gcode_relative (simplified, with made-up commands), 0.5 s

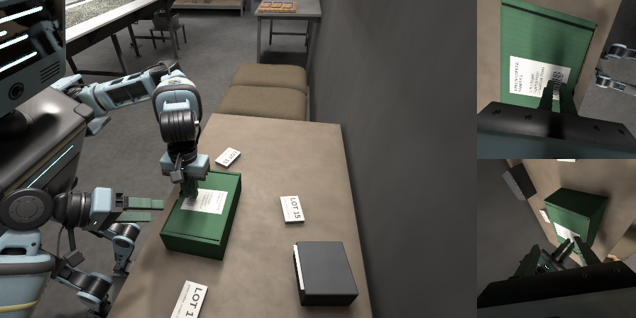R 508 -80 180, 68 49 -55, -64 1 -77, 66. L 545 39 109, 1 -9 -100, -100 1 -1, 13. Base. Camera 771 -350 625, -16 72 -68, 98 20 -3

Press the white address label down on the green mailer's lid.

T2 G91 G1 X-18.5 Y58.3 Z65.3 A0.0 B0.0 C0.0 S55.8
